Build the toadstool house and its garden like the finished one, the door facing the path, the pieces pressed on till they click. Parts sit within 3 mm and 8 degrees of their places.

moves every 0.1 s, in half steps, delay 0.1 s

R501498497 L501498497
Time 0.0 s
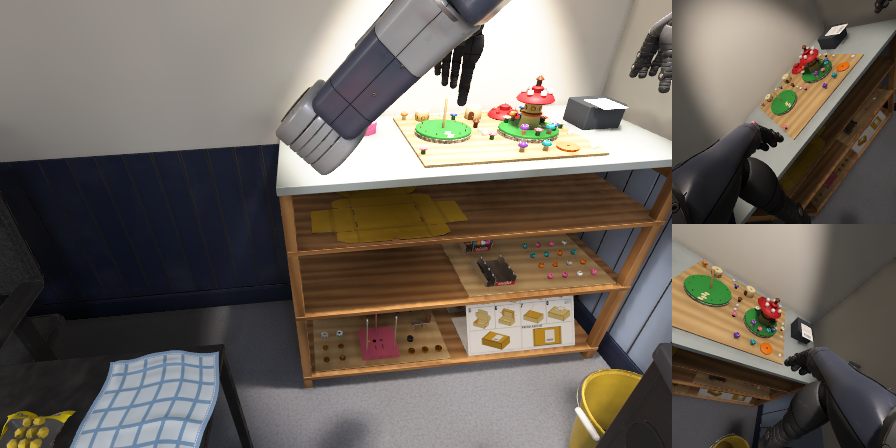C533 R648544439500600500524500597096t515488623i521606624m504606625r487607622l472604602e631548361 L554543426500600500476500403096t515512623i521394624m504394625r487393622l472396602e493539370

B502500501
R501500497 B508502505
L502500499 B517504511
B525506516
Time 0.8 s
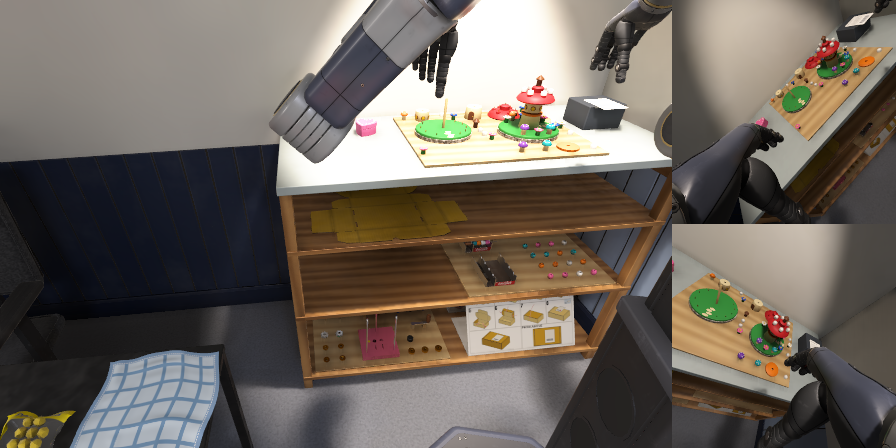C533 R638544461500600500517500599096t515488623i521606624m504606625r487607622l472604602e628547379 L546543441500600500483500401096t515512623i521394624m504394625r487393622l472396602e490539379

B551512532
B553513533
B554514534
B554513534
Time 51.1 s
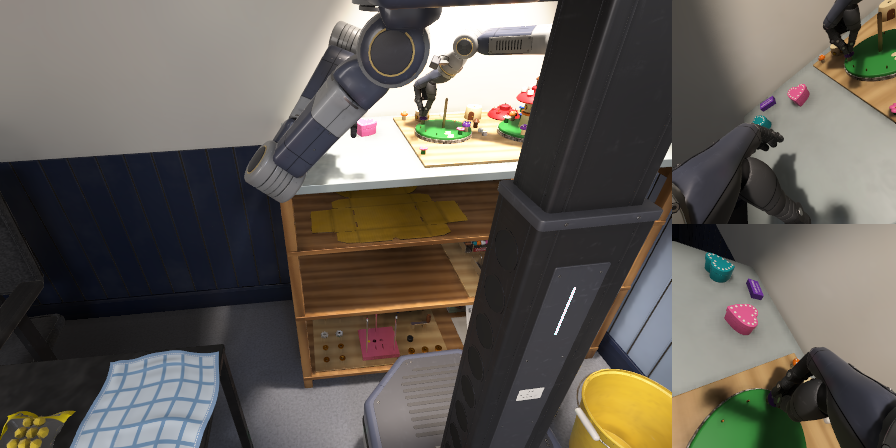C533 R566591548500600501436499577000t515541624i523547624m505548623r490540562l479539556e652533488 L507579488500600500510500401096t515512623i521394624m504394625r487393622l472396602e469575415

R502520496t502515495r500500497l500500498
R502508496l500500498
R501496497500500500500t502514495i499499500
R501488497t501507497i501505501m501502500r499500500l500500501
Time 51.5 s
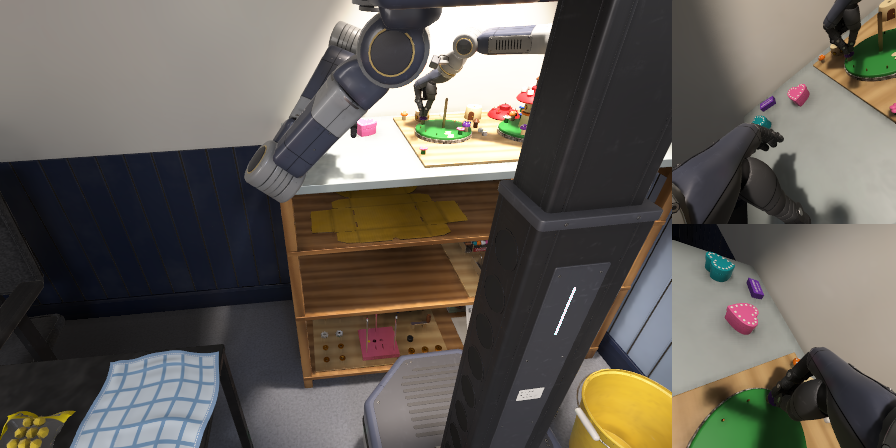C533 R566591548500600500436500577000t515541624i523547624m505548624r491540559l479539553e651533488 L507579489500600500510500401096t515512623i521394624m504394625r487393622l472396602e469575415

R500484493t501493499i501513501m501514501r500500502l500500503
R498484475500498500500t500482500i501518501m501519501r499501505l500499504e511486498
R494486454500496500500t500481501i501517500m500519501r500501505l500501504
R490494433500494500500i500513499l500501503
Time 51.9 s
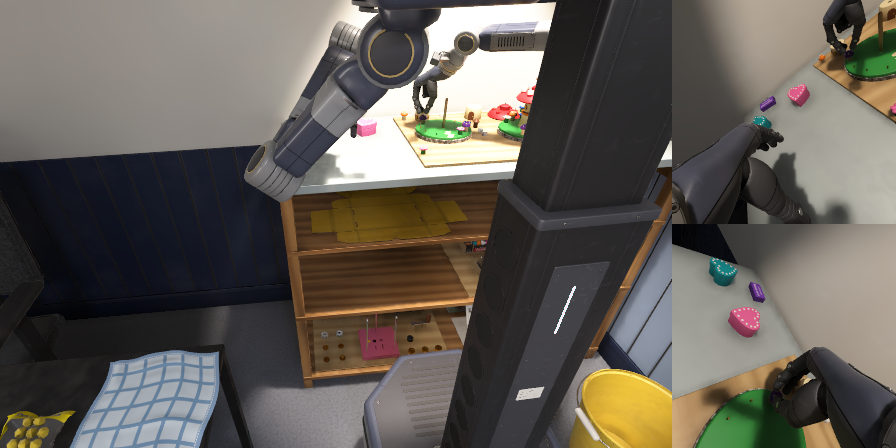C533 R566588544500600501435499576015t515532624i524561626m506563625r490540562l479539556e653531488 L507579489500600500510500401096t515512623i521394624m504394625r487393622l472396602e469575415

R487500415500492500500r500500502l500500503
R486506406500492500500r500500502e516504492
R487510403498492501500e514500493
R486510402497492499500
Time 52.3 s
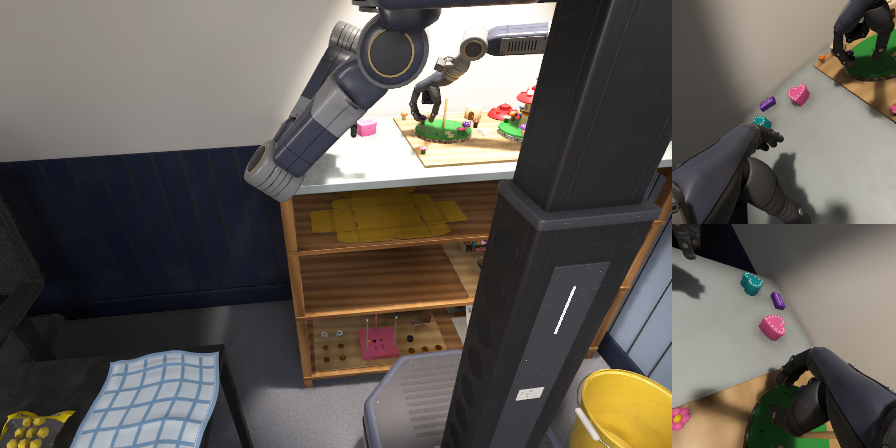C533 R563588526500600501431499572032t515523624i524570625m506571625r490540565l478539560e657531486 L507579489500600500510500401096t515512623i521394624m504394625r487393622l472396602e469575415

R485510404499492498500
R486510413500492500500
R487508422500494500500e494508502
R492508443499496498500
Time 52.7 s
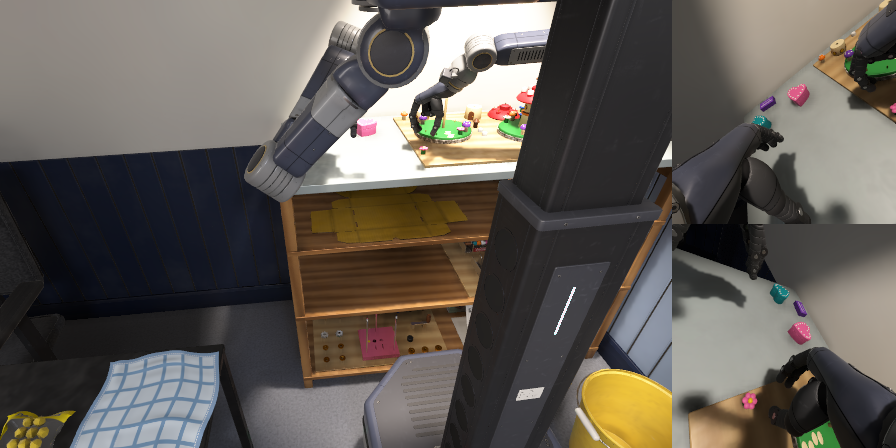C533 R559591506500600501427499568033t515523624i524570625m506571625r490540566l478539560e658534485 L507579489500600500510500401096t515512623i521394624m504394625r487393622l472396602e469575415

R495508467499496498500
R499504484498498501500
hold
hold
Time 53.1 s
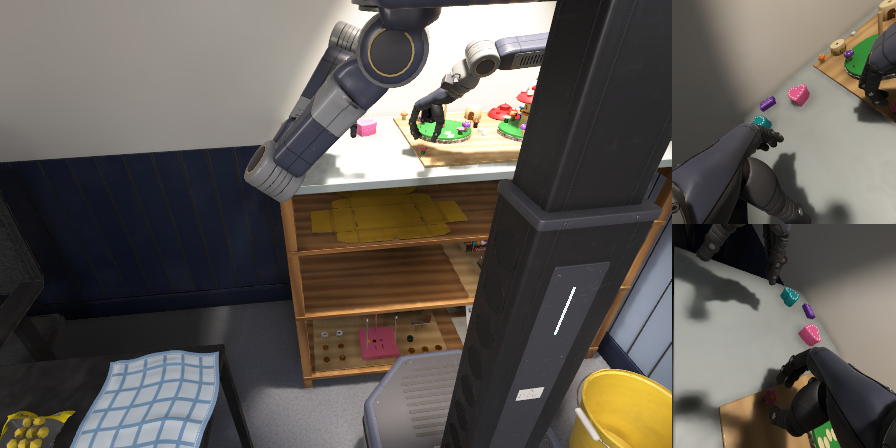C533 R558592499500600500426500567033t515523624i524570625m506571625r490540566l478539560e657535486 L507579489500600500510500401096t515512623i521394624m504394625r487393622l472396602e469575415

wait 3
R502500499
hold
R502500499
hold
hold
R501508497
R501516497
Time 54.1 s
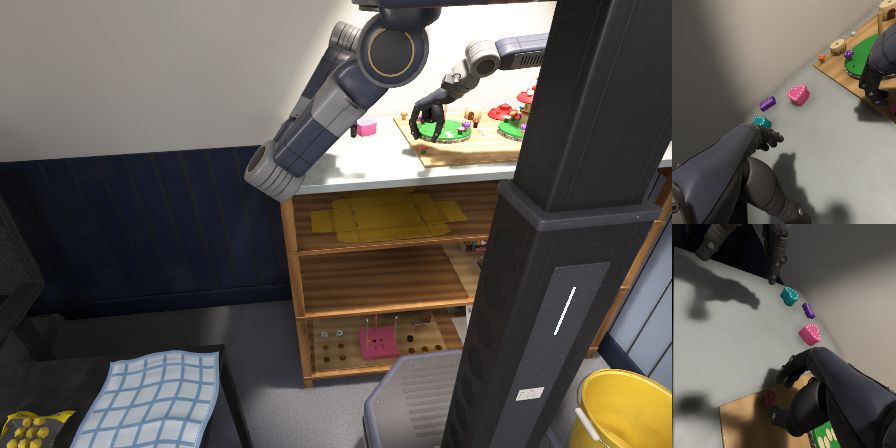C533 R558592499500600500426500567033t515523624i524570625m506571625r490540566l478539560e657535486 L507579489500600500510500401096t515512623i521394624m504394625r487393622l472396602e469575415

R501524497502500499500
R502528499
R501524497
R502516499
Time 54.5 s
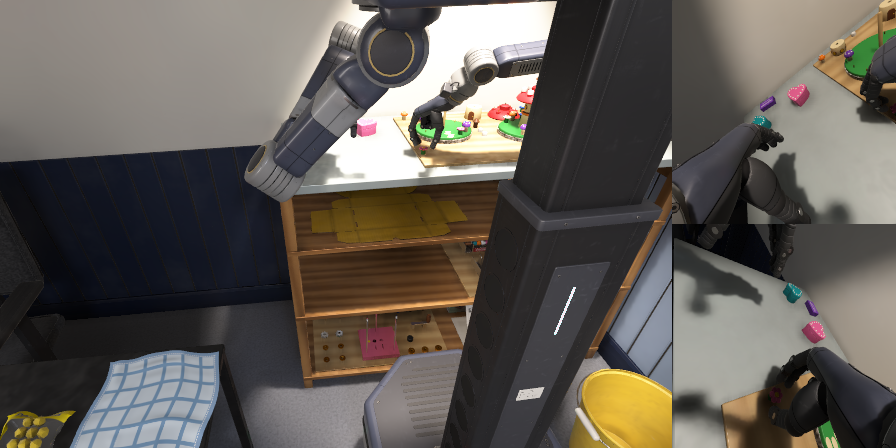C533 R558597499500600500425500567033t515523624i524570625m506571625r490540566l478539560e657538485 L507579489500600500510500401096t515512623i521394624m504394625r487393622l472396602e469575415

R502508499
hold
hold
R501498497t500505500i500497500m500496500
Rt500506500i500496500m500495500
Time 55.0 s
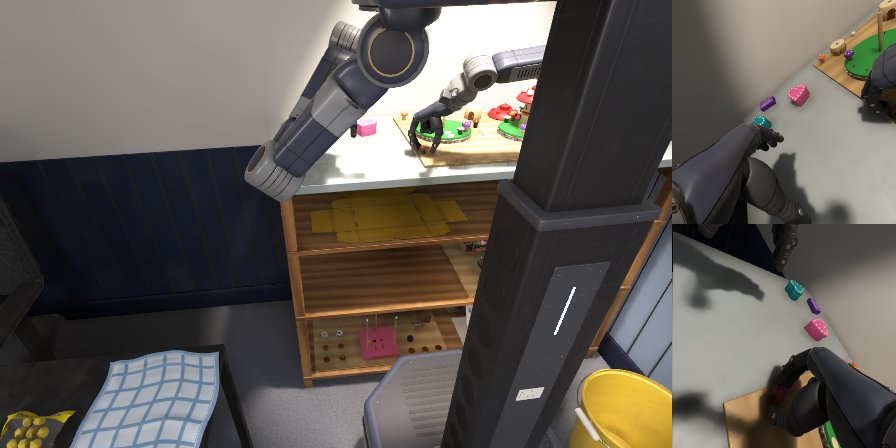C533 R558600499500600500426500567033t515523624i524570625m506571625r490540566l478539560e657540485 L507579489500600500510500401096t515512623i521394624m504394625r487393622l472396602e469575415

Ri500496500
Rt500505500i500496500m500495500
Rt500504500i500496500m500495500
Rt500504500i500496500m500495500
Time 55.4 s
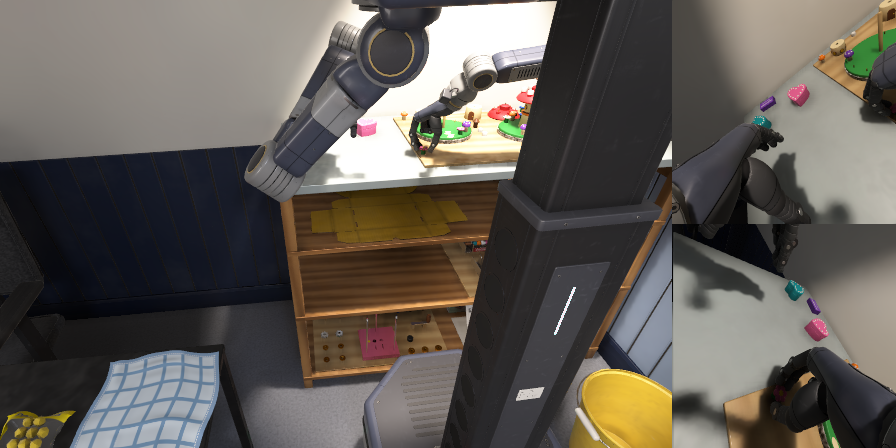C533 R558600499500600500426500567022t515529624i524566625m506565625r490540566l478539560e657540485 L507579489500600500510500401096t515512623i521394624m504394625r487393622l472396602e469575415

Rt500499500i500496500m501500500
Rt500503499i499499500m500499499
Rt500509497i499498499m500496498r500500499l500501498
Rt501515496i499496499m499494498r500500497l501500497
